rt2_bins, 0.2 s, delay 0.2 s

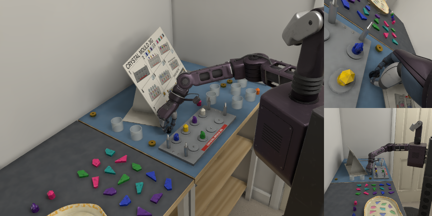R 476 177 17, 0 0 -100, -17 99 0, 7, tips 12 26 104, 13 54 105, 5 37 55, -9 35 49, -18 34 45. Base. Camera -375 555 759, 76 -32 -57, -42 -90 -6

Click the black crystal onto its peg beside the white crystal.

0 124 115 150 128 128 128 255 128 128 128 128 128 128 128 128 127 128 129 127 128 128 128 128 128 128
